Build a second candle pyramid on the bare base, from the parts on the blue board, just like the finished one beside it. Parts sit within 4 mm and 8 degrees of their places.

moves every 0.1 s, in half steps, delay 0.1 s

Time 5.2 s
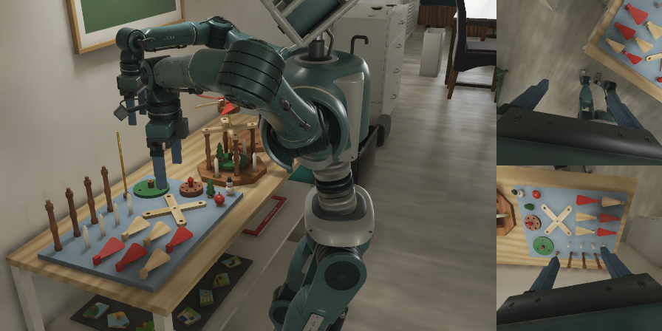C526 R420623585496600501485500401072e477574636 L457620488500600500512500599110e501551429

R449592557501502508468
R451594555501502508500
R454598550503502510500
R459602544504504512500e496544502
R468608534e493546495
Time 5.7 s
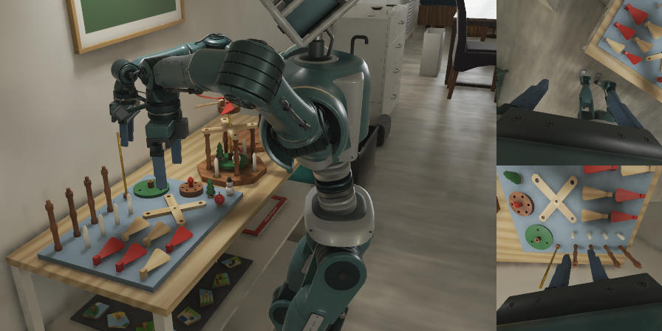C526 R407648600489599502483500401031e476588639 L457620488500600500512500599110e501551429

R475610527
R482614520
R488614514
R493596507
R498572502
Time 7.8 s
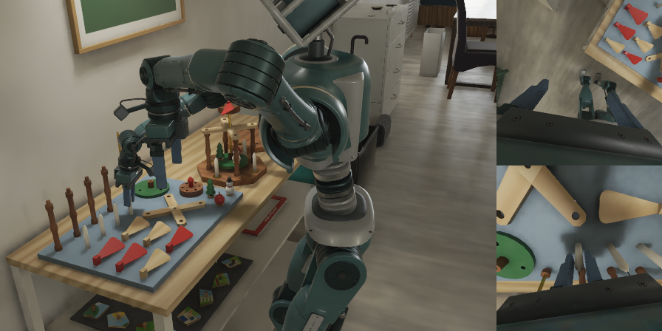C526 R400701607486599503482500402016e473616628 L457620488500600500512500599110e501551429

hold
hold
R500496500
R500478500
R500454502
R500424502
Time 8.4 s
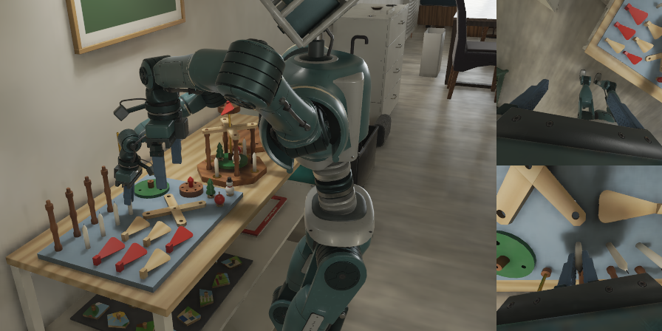C526 R400699607485599503482500402012e473615628 L457620488500600500512500599110e501551429

R501400504
R503386508
R504382512500502500500
R504380516
R507380519500504498500
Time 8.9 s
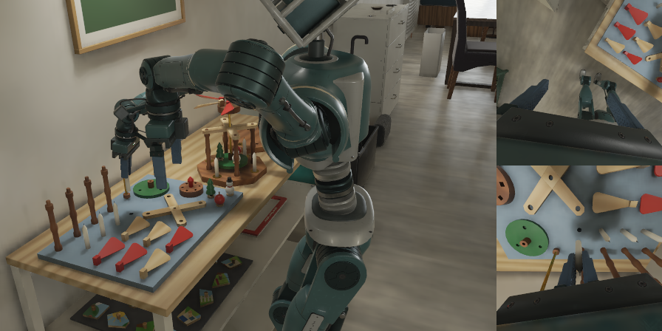C526 R401674609485599503481500402012e475601637 L457620488500600500512500599110e501551429

R509380525500504498500e517436522
R510382529500504500500
R513384535500504500500
R513386537500506500500
R513386541500510498500
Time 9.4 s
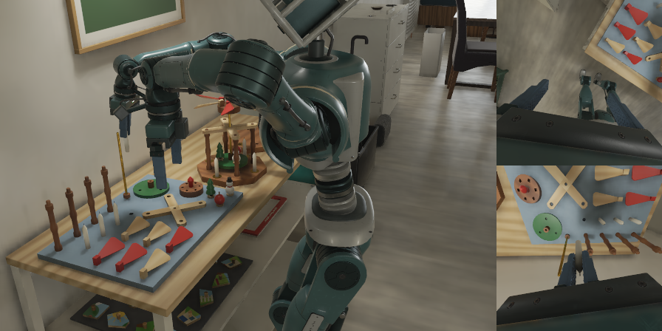C526 R403642616485599503478500402012e480585644 L457620488500600500512500599110e501551429

R516390542500510498500
R515408538500506500500
R512432533
R507464519
R501488506
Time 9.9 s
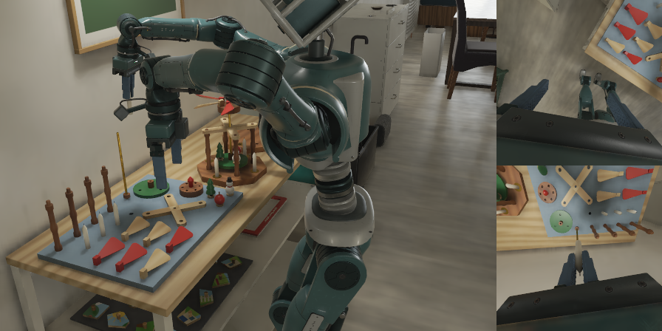C526 R407616626485599504472500404012e485575647 L457620488500600500512500599110e501551429

hold
hold
hold
B499499500
B499497500
B498494500
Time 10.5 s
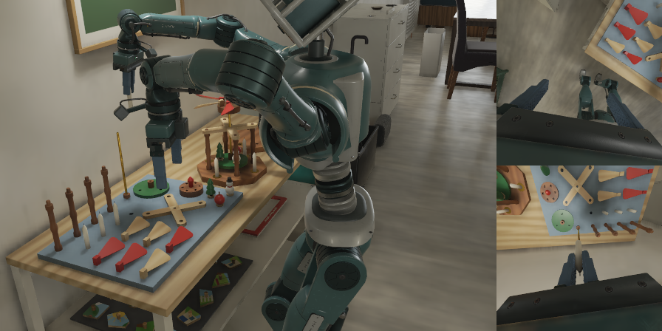C526 R407615627486599504472500404012e485574647 L457620488500600500512500599110e501551429

B497491500
B496488500
B496486500
B495484500
B494482501
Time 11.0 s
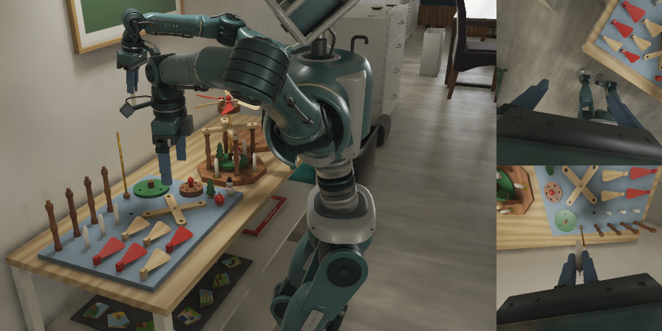C526 R410615631486599504472500404012e487574652 L460620493500600500512500599110e503551434

B493480501
B493478501
B492475500
B491473500
B491471500
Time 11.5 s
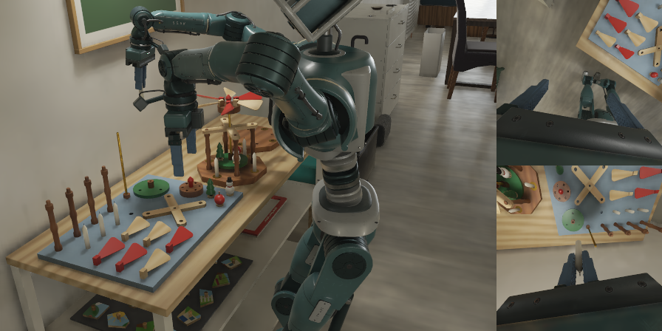C526 R414615641486599504473500404012e492574662 L465620503500600500512500599110e509551444

B490470501
B490468501
B489466501
B489465501
B488464501
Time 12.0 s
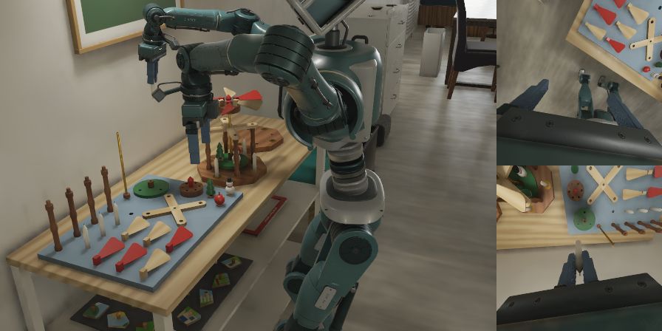C526 R422615657486599504473500404012e499574678 L472620518500600500512500599110e516551460

B488463500
B488461500
B487460501
B487460501
B487460501
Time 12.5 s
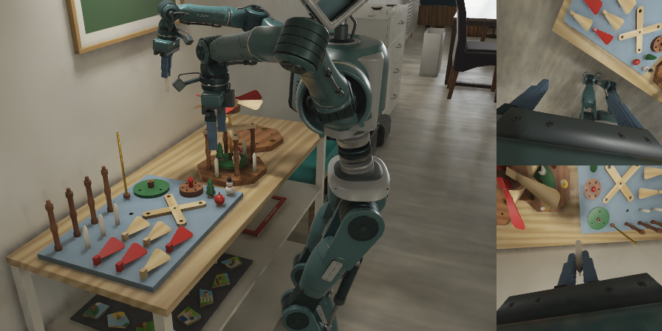C526 R430615676486599504473500404012e508574697 L481620537500600500512500599110e525551479

B487459501
B486459501
B486458501
B487458501
B487459501
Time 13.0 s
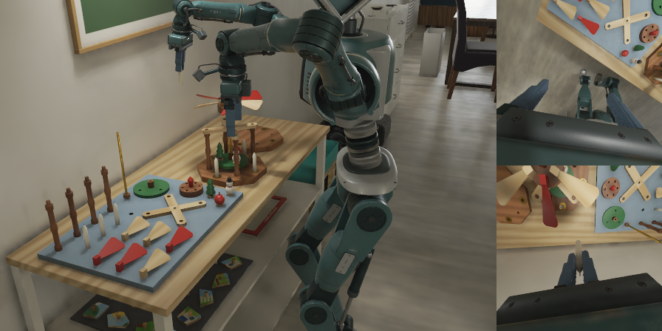C526 R440615696486599504473500404012e518574717 L491620558500600500511500599110e536551499

B487460501
B487460501
B487460501
B487461500
B488462500
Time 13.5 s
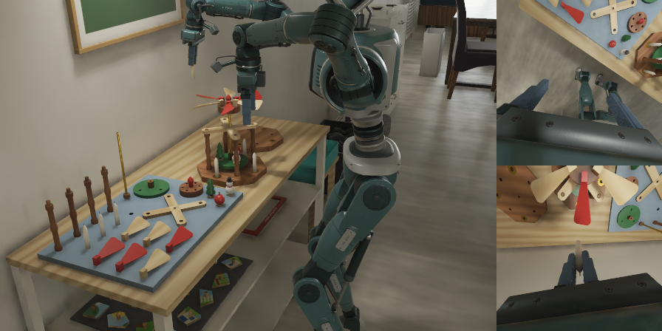C526 R449615716486599504474500404012e527574737 L501620578500600500511500599110e546551519

B488463501
B489465501
B489466501
B490468501
B490469501
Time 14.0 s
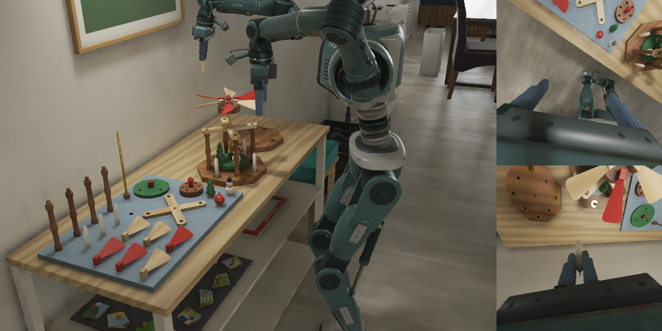C526 R457615734486599504474500403012e535574755 L510620596500600500511500599110e554551538

B491471500
B491473500
B492475501
B492477501
B493479500
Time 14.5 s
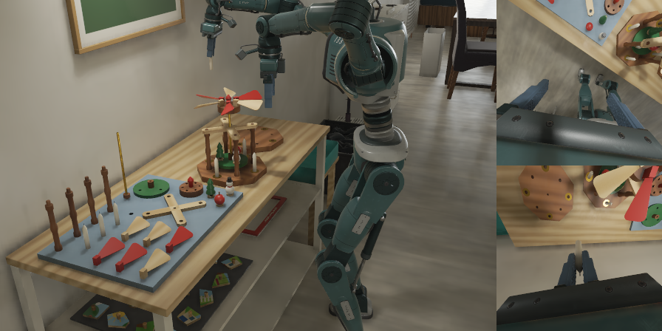C526 R464615748486599504474500403012e541574770 L516620610500600500511500599110e561551552

B494481500
B495483500
B495486501
B496488500
B497491500
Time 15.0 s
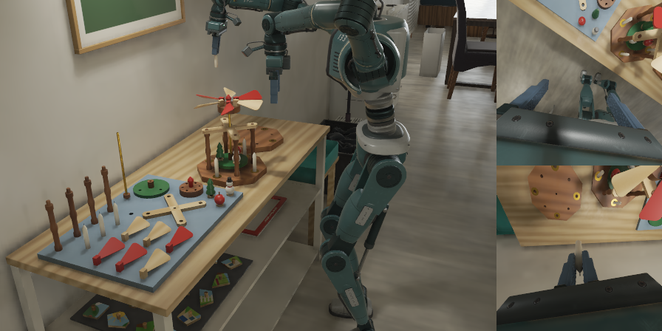C526 R468615757486599504474500403012e545574779 L521620619500600500510500599110e566551561

B498493500
hold
B500498500
hold
hold
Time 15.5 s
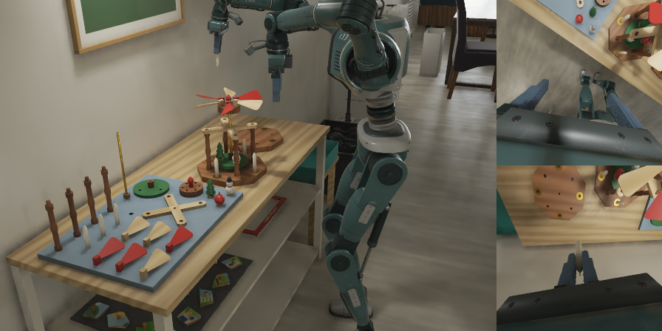C526 R469615760485599504474500403012e547574782 L522620622500600500510500599110e567551564

hold
hold
R506520515500502500500
R512544533500504500500
R518570548500508500500
R521584556500510500500
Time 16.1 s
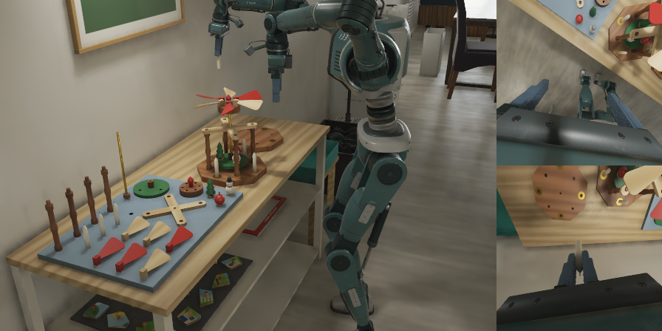C526 R470619763486599504473500404012e548576785 L522620622500600500510500599110e567551564

R523596555500508500500
R521600552500508500500
R518602548500508500500
R516604542500506500500
R515606536500506500500
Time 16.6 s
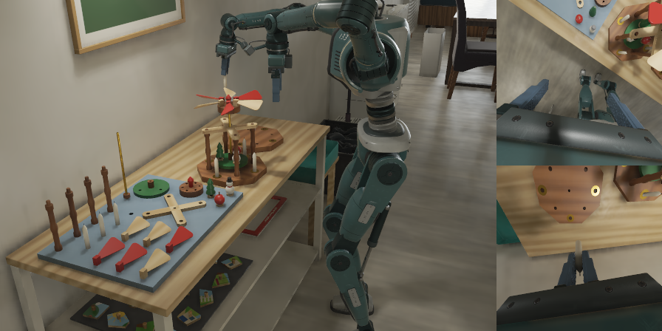C526 R475644777486599505465500406012e555587794 L522620622500600500510500599110e567551564

R514608530500508500500e509536509
R509610525
R507612519
R506612513
R505608509
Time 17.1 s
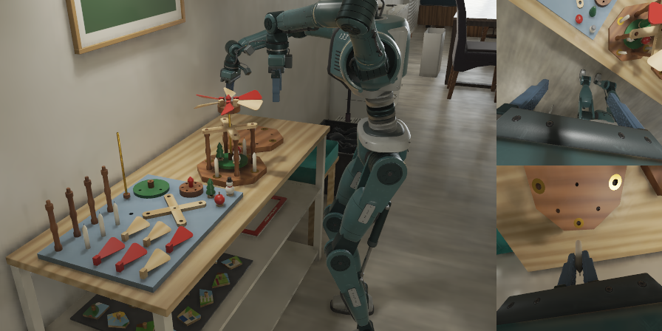C526 R478673785487599506461500408012e556599796 L522620622500600500510500599110e567551564

R502590504
R500566500
R500534500
hold
hold
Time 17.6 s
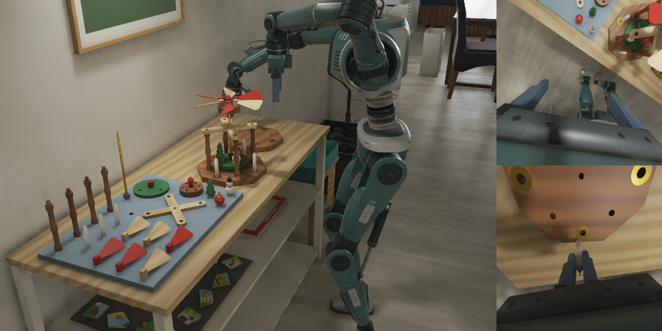C526 R479694786486599506461500408012e554608793 L522620622500600500510500599110e567551564

hold
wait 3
R502500498
R503502494
R503502492
R505502489
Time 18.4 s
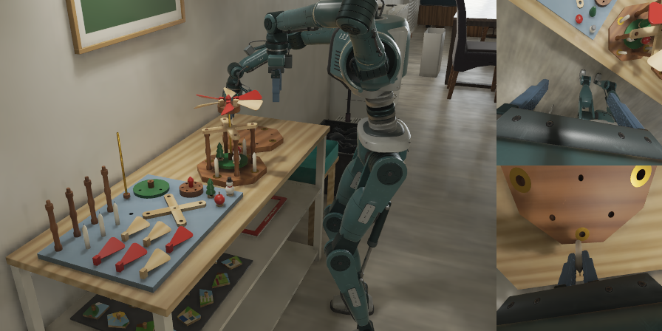C526 R479694785486599506461500408012e554608793 L522620622500600500510500599110e567551564

R505502489
R505502489
R505502489
R505504489
R505504489
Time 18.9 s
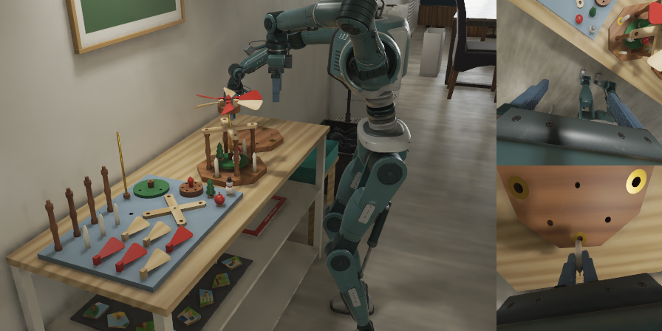C526 R480694782486599506461500408012e554608793 L522620622500600500510500599110e567551564

R503506492
R501508496
R500510498
R500512500
R500512500
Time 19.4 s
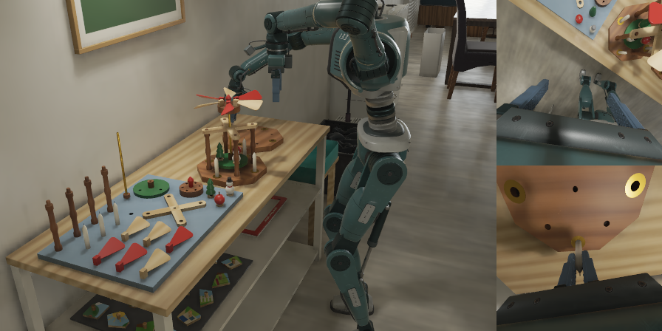C526 R481696781486599506461500408012e554609793 L522620622500600500510500599110e567551564

R500512500
R500512500
R500514500
R500514500
R500512500
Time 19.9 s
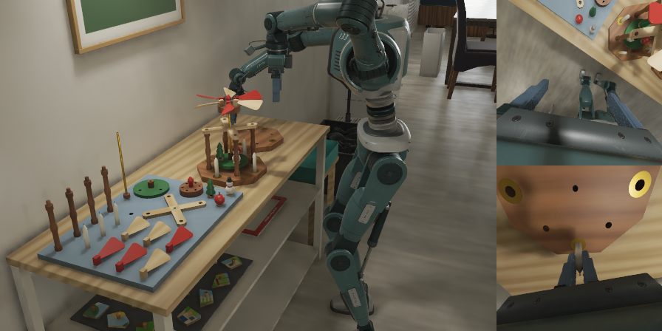C526 R481699781486599506461500408012e554611792 L522620622500600500510500599110e567551564

R500508500
hold
hold
R500502500
hold
hold
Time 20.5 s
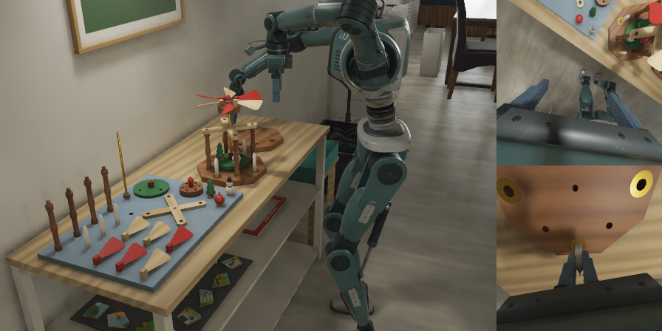C526 R481700781486599506461500408012e553611792 L522620622500600500510500599110e567551564

hold
R500500500
hold
hold
hold
R500500500500500500512
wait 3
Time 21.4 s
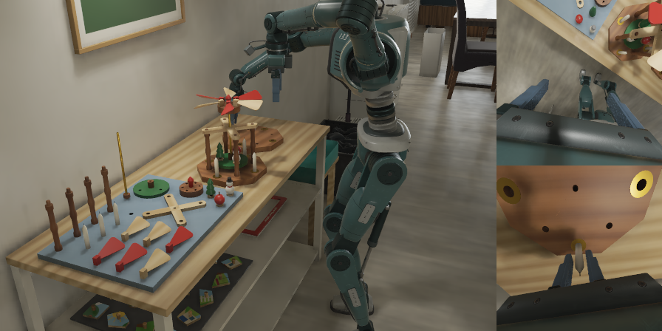C526 R481700781486599506461500408024e553611792 L522620622500600500510500599110e567551564

R500496500
R500474500
R498448500500500500506
R498422500
R500404500
R500392498500502500500
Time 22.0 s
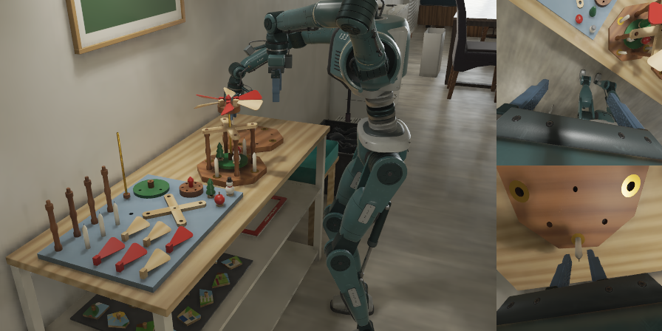C526 R481690781486599506461500408030e555606794 L522620622500600500510500599110e567551564

R498388496
R495386495500502500500
R497386492500504498500
R496388486500504498500
R494388485500506500500e493452493
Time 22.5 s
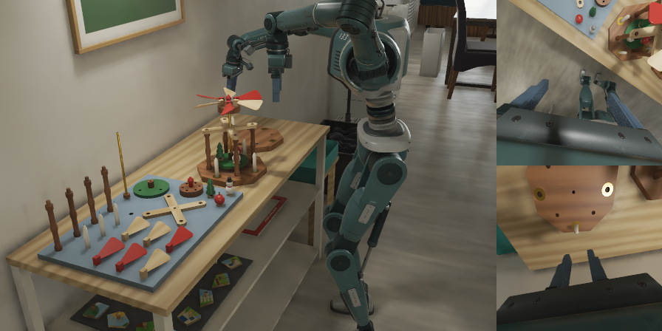C526 R480661780486599506459500409030e559594798 L522620622500600500510500599110e567551564

R492388481500508500500e488452487
R489392477500508500500e488454483
R491412477500508500500
R492434481500508500500
R495464491
